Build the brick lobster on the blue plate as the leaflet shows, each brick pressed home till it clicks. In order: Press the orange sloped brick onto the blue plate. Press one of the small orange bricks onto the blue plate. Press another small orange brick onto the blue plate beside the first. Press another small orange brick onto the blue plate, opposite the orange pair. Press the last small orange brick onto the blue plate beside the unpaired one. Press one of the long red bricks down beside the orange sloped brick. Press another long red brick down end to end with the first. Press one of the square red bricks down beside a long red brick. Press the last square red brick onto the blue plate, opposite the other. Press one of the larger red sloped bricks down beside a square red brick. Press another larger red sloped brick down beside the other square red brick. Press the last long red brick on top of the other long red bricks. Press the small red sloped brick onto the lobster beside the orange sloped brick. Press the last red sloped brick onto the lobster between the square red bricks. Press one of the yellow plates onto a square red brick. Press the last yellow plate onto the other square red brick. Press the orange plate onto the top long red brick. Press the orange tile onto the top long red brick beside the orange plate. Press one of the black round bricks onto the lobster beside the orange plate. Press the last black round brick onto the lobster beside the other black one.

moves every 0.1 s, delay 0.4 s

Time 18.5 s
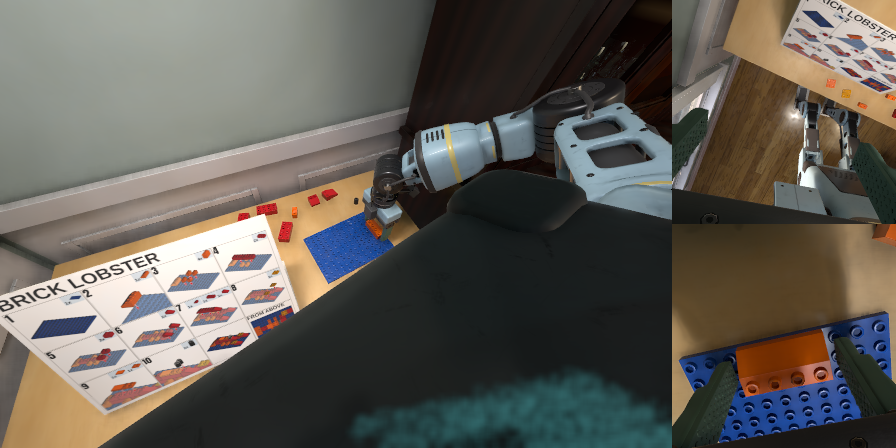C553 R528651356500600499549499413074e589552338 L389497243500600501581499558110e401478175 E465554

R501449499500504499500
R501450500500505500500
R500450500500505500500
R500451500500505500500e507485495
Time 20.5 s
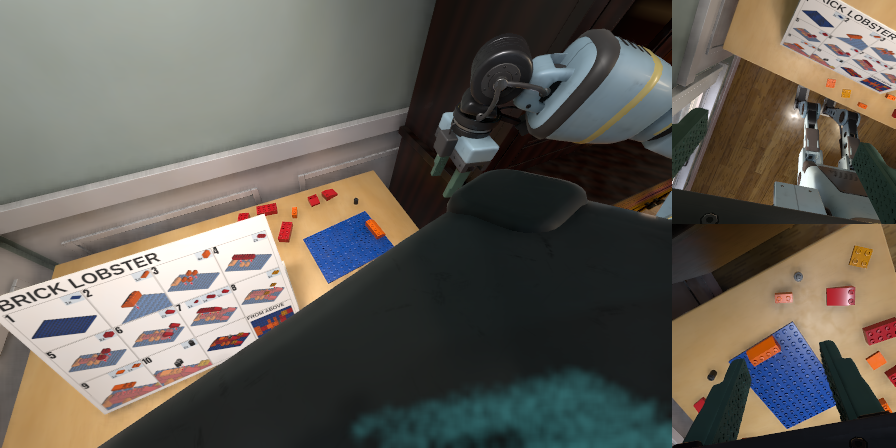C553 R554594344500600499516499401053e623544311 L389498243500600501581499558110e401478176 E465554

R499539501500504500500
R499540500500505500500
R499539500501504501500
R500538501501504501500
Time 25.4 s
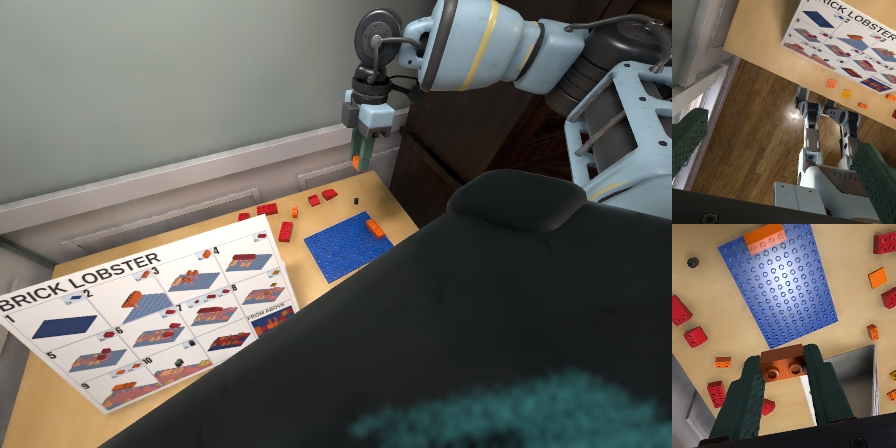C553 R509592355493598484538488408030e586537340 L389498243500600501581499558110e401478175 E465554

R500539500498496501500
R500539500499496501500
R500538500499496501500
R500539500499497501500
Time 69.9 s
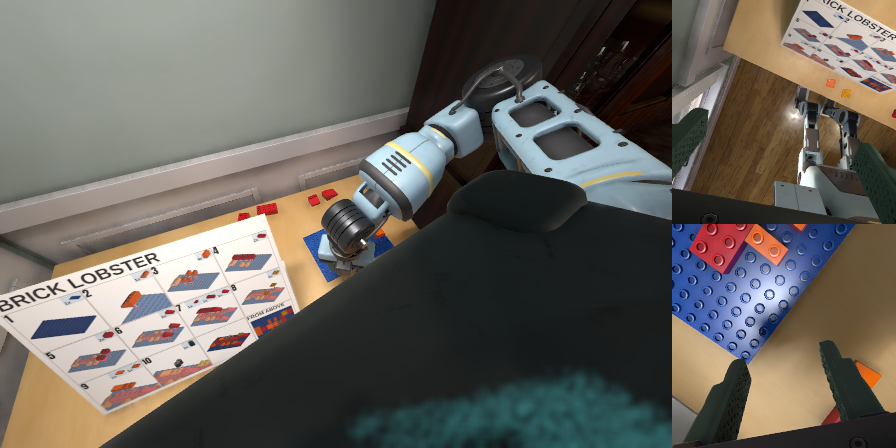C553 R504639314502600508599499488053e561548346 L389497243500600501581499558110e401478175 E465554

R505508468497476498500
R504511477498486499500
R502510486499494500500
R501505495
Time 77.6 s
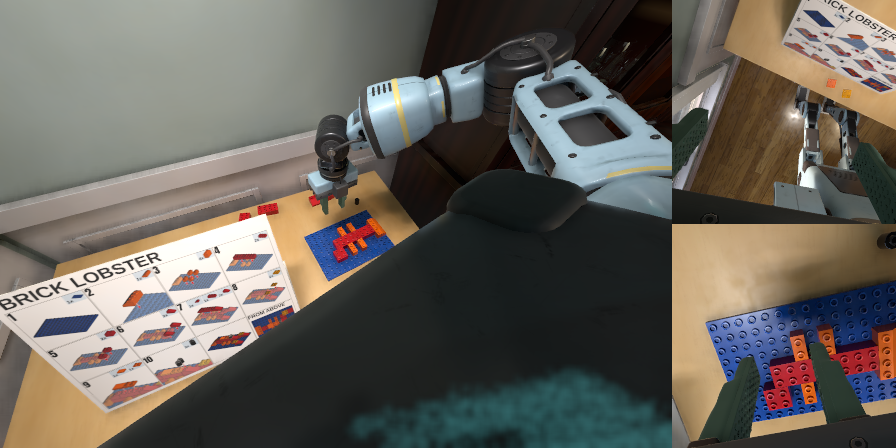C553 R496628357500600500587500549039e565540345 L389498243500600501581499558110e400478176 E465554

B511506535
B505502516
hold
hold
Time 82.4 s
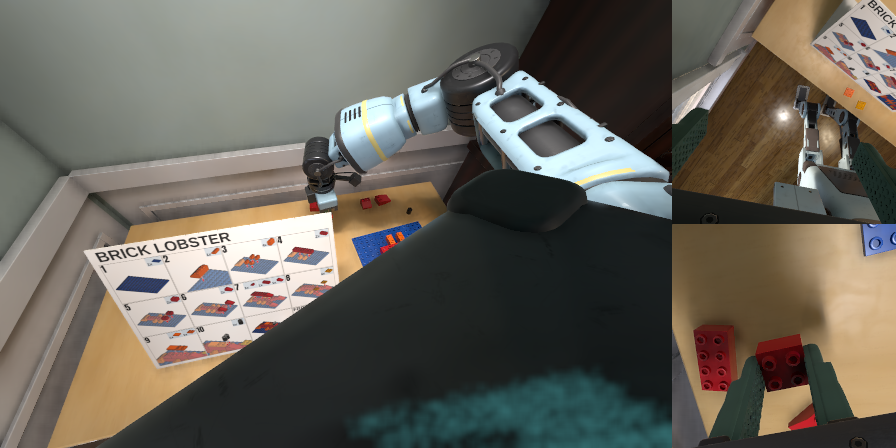C553 R493641362506599508516507402030e553543346 L389498243500600501581499558110e401478175 E465554

R526498486501535497500
R527500485500536497500
R527499485500536497500
R528499485499535497500e520499496
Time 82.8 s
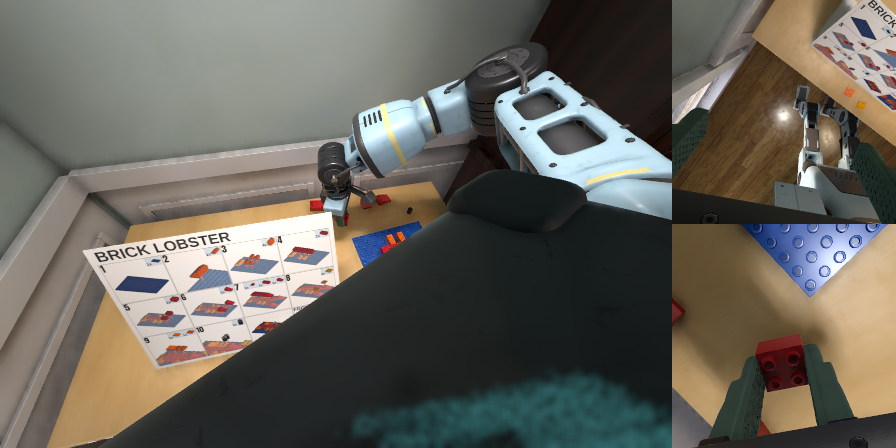C553 R504640357513599507470510405030e561544346 L389497243500600501581499558110e401478176 E465554

R529499484499535497500
R528499484499533497500
R523505486499523498500
R517509491499511499500
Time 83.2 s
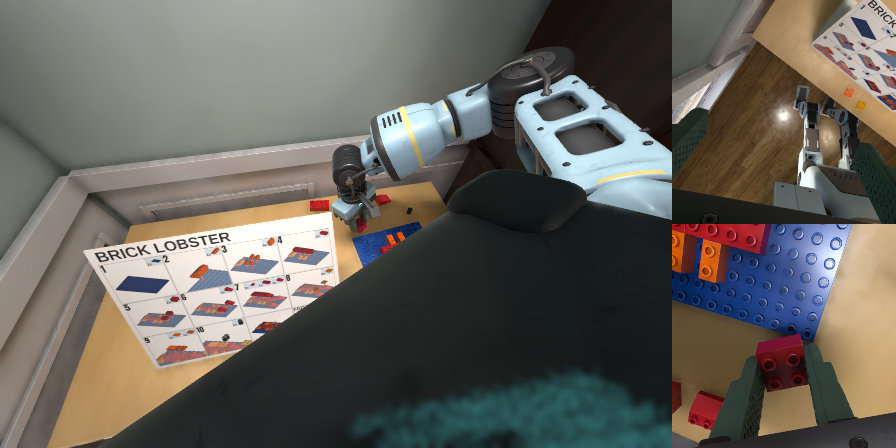C553 R516640350519598499427514434030e569545345 L389498243500600501581499558110e401478175 E465554

R508507496
R502502499500501500500
hold
hold
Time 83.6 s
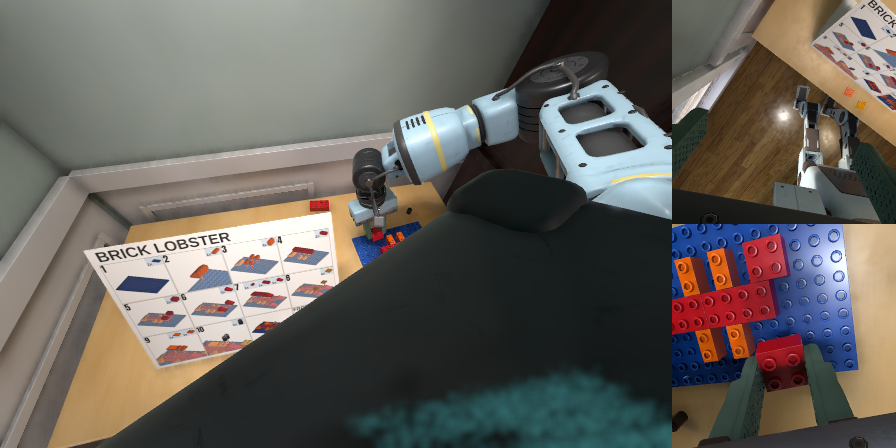C553 R527641344520597490407516468030e579545343 L389498243500600501581499558110e401478176 E465554

R499512499
R498522498500499499500
R498519498
R499511499
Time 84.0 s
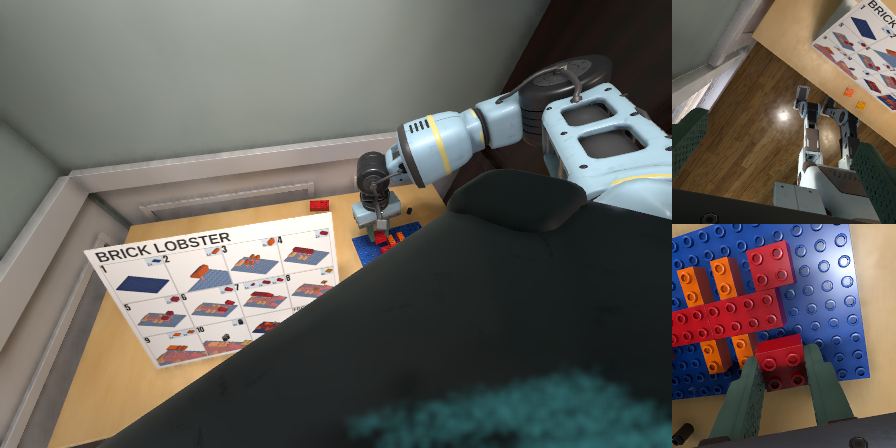C553 R528642343520597489406516469030e581546342 L389498243500600501581499558110e401478176 E465554

R501504498e503505499
R502501497e506505498
R503500498
R504500500501500501500
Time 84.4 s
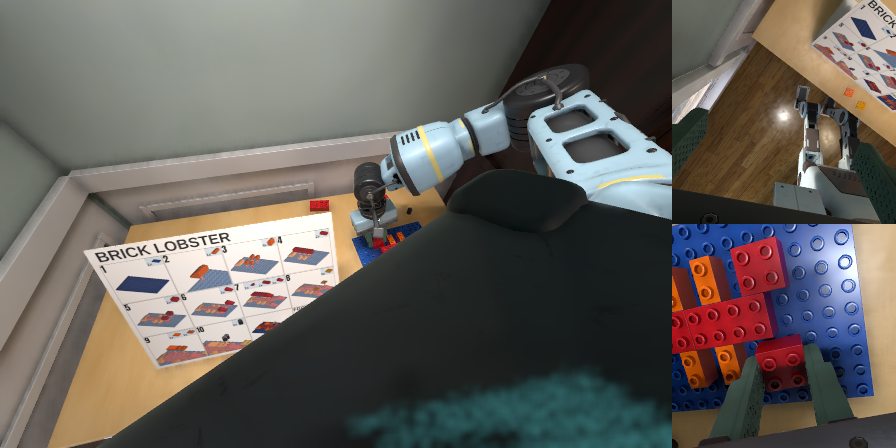C553 R528649343521597489407517469030e578550343 L389498243500600501581499558110e401478175 E465554

R504502501503500506500
R503504500505500510500
R502510500507500513500
R502514500507500512500
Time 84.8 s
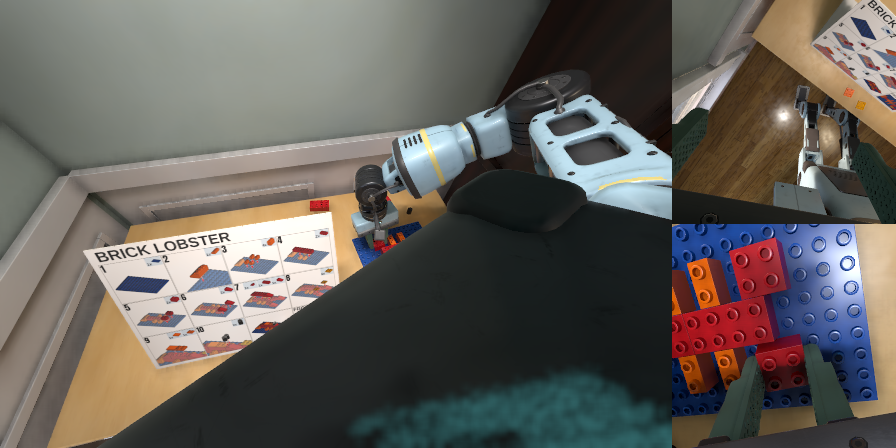C553 R529649342520597490407516468030e580551342 L389498243500600501581499558110e401478175 E465554

R502514500503500507500
R502512500
R501507500
R501502500
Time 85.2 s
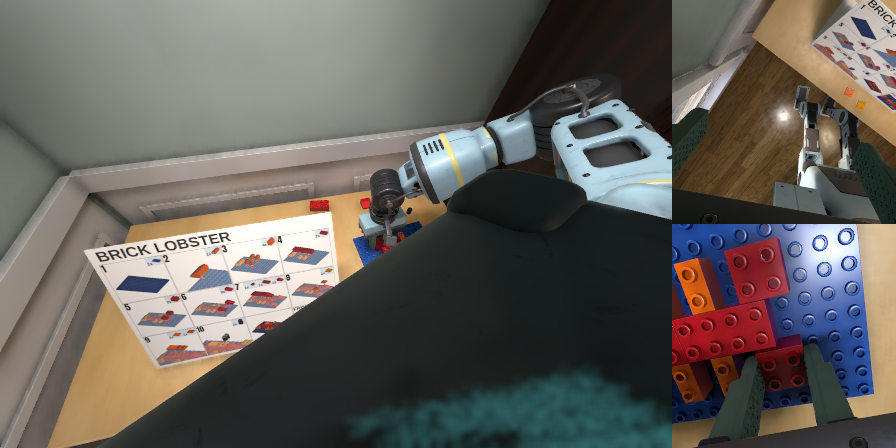C553 R529651342505600498405504469030e588551340 L389498243500600501581499558110e401478176 E465554

R501501500
hold
hold
hold
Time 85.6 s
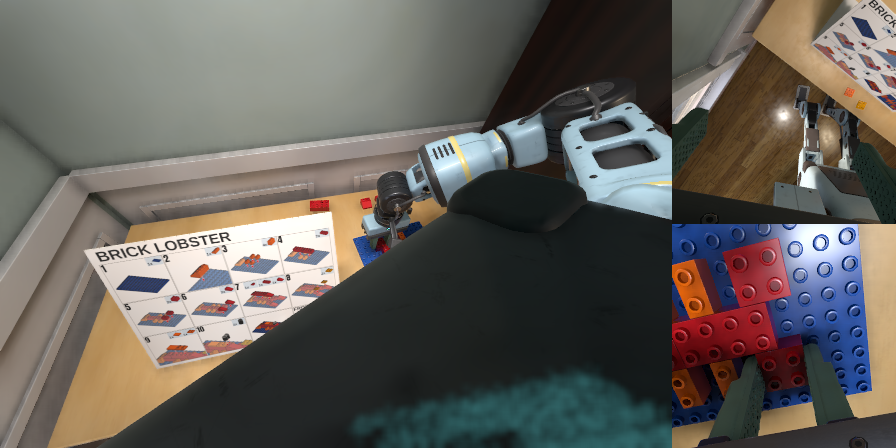C553 R529651342501600500405501469030e592551337 L389498243500600501581499558110e401478176 E465554

R501501499500500500510
R501501499500500500509
hold
hold
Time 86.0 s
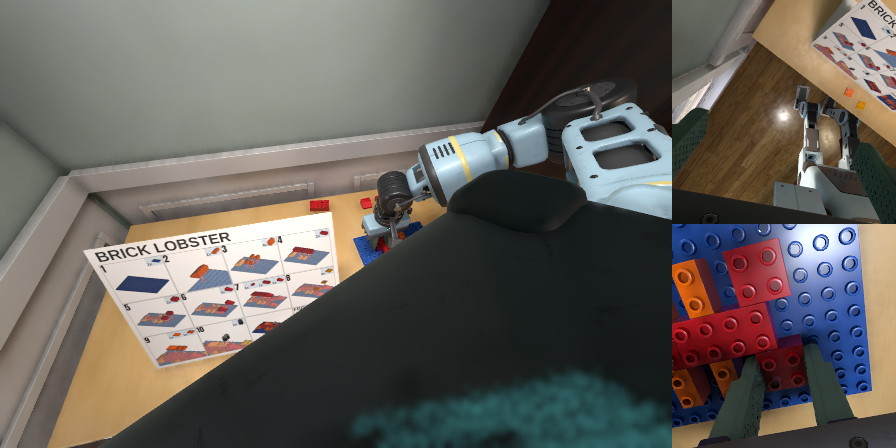C553 R529651342501600500405501469030e592551337 L389498243500600501581499558110e401478176 E465554

R499498500
R500490500
R500479501500502500514
R500467503500511500500
R502460507500522500500
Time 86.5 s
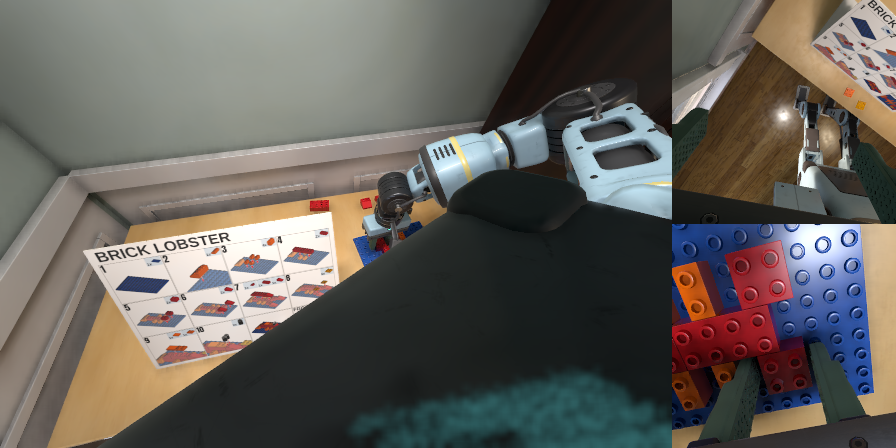C553 R530651342501600500405501469039e592551337 L389498243500600501581499558110e401478175 E465554

R504470522500532500500e510489495
R506485537500538500500e501492500
R507500546499540500500
R508509548499540500500
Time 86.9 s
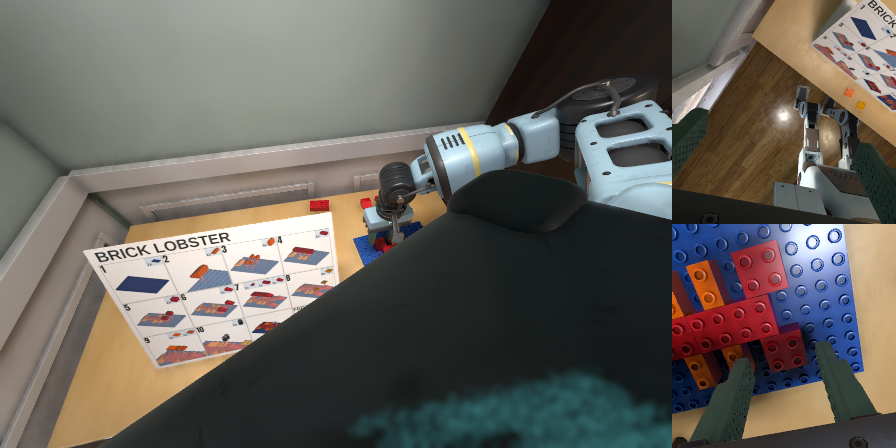C553 R530642342501600500403501476053e596549335 L389498243500600501581499558110e401478175 E465554

R508514548500540500500
R507514548501540500500
R508514548501539500500
R507514546500535500500e475506511
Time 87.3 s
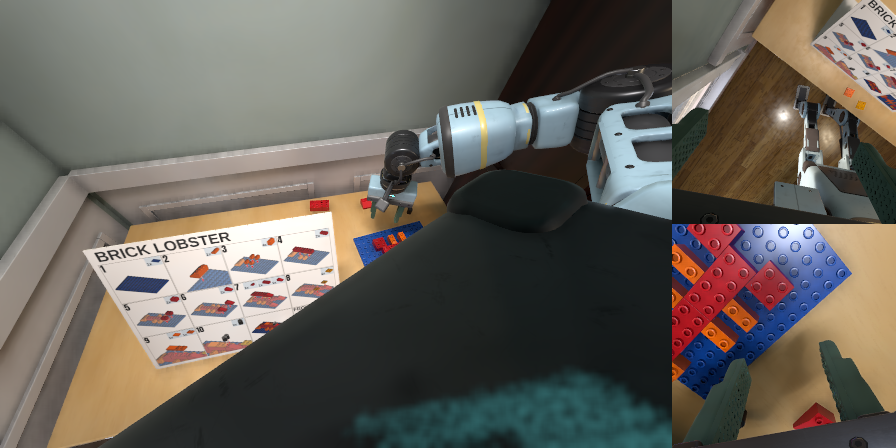C553 R532634356501600499404501530053e597545335 L389497243500600501581499558110e401478176 E465554

R506515533500523499500e479506508
R503514520501511500500
R502510508
hold
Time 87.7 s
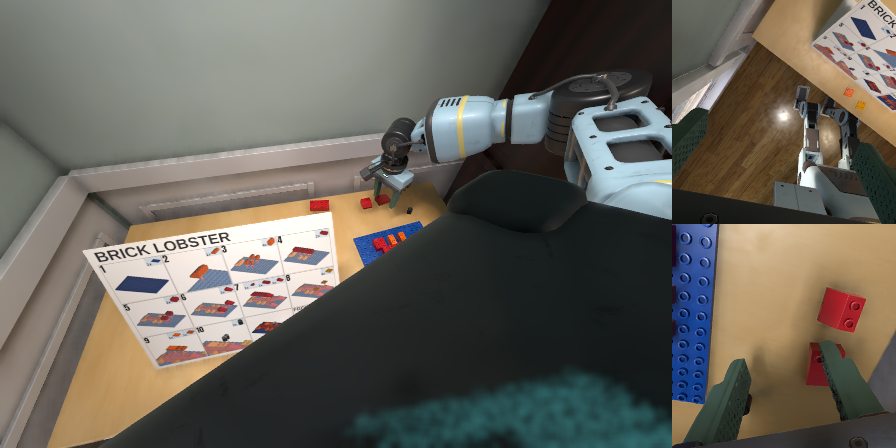C553 R536641380501600499444501583053e587549339 L389497243500600501581499558110e401478175 E465554

hold
hold
hold
hold
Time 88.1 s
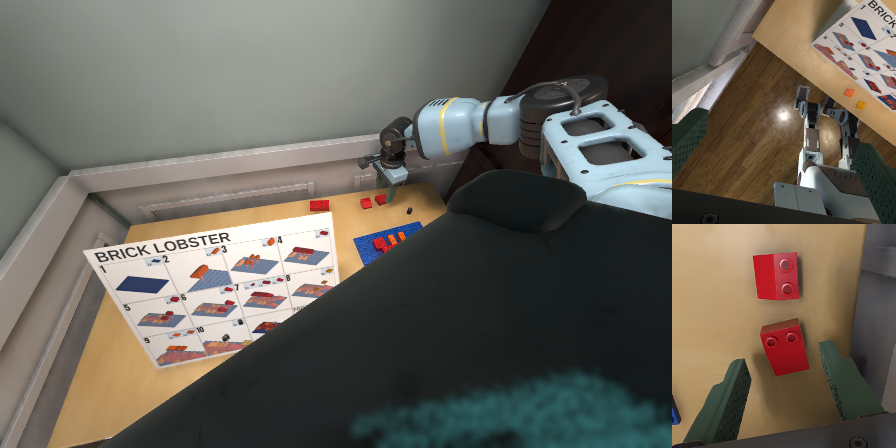C553 R537646387501600499457501590053e583552341 L389498243500600501581499558110e401478175 E465554

R500507500500499499492
R500513500
R500516500
R500514500
R500509500
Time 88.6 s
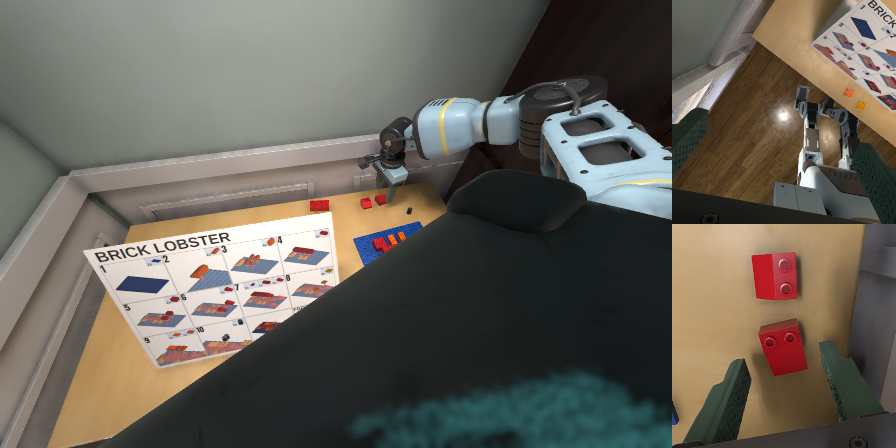C553 R537646387501600500457501590053e583552341 L389498243500600501581499558110e401478175 E465554

R500503500500500500460
R500500500500500500460
R500500500500500500469
hold
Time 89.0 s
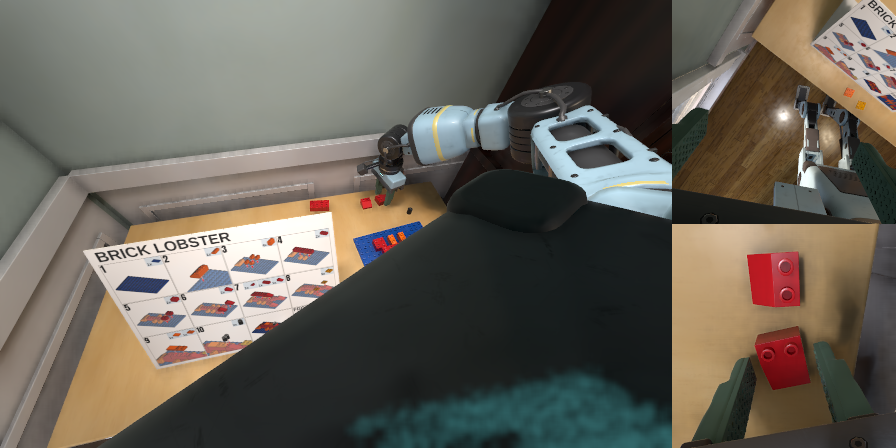C553 R537652387502600500456501590045e581555341 L389498243500600501581499558110e401478175 E465554

R500498500500499500500
R499489498500497501500
R499479495500492501500
R498476487501480501500
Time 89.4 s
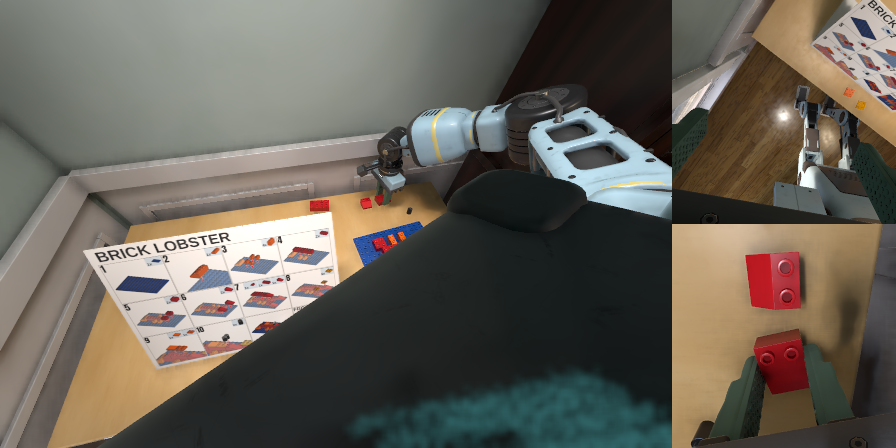C553 R537653387502600500456501590030e581555341 L389498243500600501581499558110e401478175 E465554

R496479480501468502500
R495487475500463503500
R494494472499462503500e514494494
R494498472499462503500e511495495
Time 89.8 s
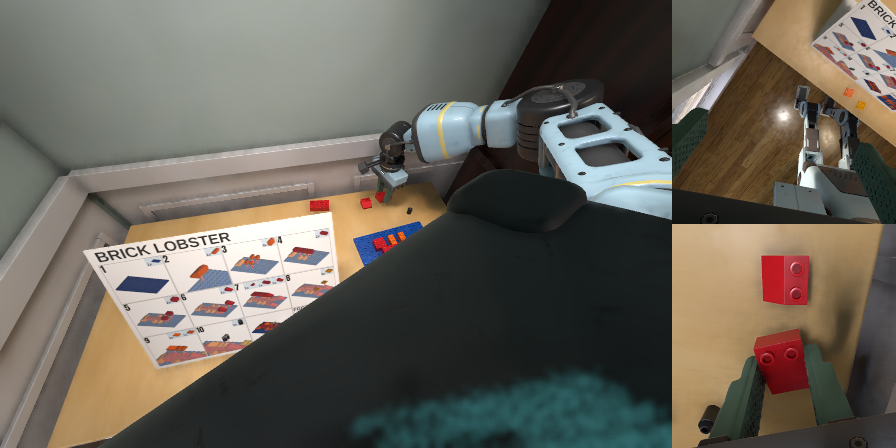C553 R536647386500600500447500585030e583553341 L389498243500600501581499558110e401478175 E465554

R494499472499462503500e510497495
R494499471499462502500e508499496
R495499471499462502500e506499497
R495499471498462502500
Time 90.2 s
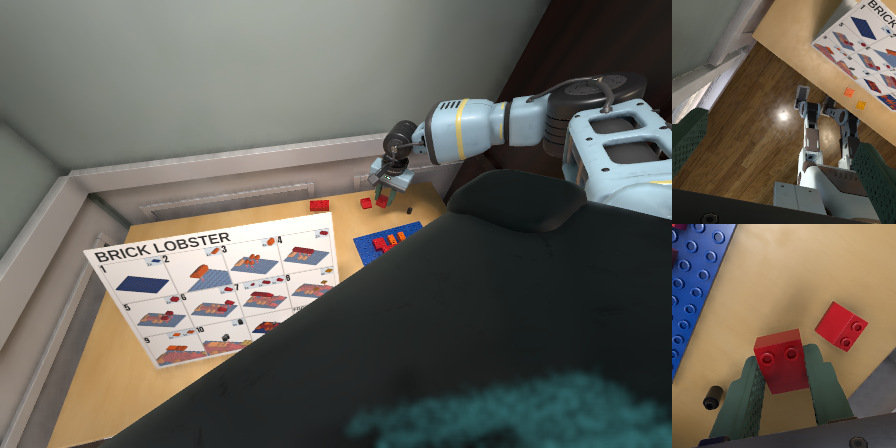C553 R534642375496600499411497545030e591549338 L389498243500600501581499558110e401478176 E465554

R495499471497462502500
R495499471497462501500
R496499471497462500500
R496499471497462500500e495498503
